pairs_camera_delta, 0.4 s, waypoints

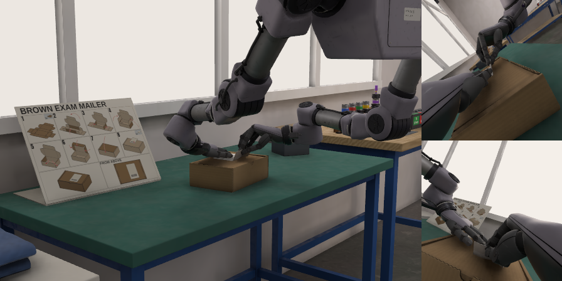R 105 32 1778, -72 69 7, -65 -70 30, 0, tips 16 43 123, 21 51 126, 5 52 125, -11 46 120, -28 48 109. L 4 108 1738, 16 91 39, -51 42 -75, 29, tips 55 -104 74, 30 -143 97, 5 -154 101, -20 -144 98, -44 -122 86. Base. Camera 1221, 0 -99 -16

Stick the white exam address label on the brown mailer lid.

R: position x=+1 y=+3 z=+0 rotation rx=-0.2 ry=+0.0 rz=-0.2 thumb thumb_x=+6 thumb_y=+32 thumb_z=-18 index index_x=-2 index_y=-25 index_z=-13 middle middle_x=+0 middle_y=-12 middle_z=-6 ring ring_x=+0 ring_y=-3 ring_z=-1 little little_x=+0 little_y=+0 little_z=+0 | L: position x=+0 y=+11 z=+1 rotation rx=+0.0 ry=-0.1 rz=+0.1 grip=-1 thumb thumb_x=+0 thumb_y=+0 thumb_z=+0 index index_x=+0 index_y=+0 index_z=+0 middle middle_x=+0 middle_y=+0 middle_z=+1 ring ring_x=+0 ring_y=+0 ring_z=+0 little little_x=+0 little_y=+0 little_z=+1 | base forward=+0 left=+0 turn_left=+0.0
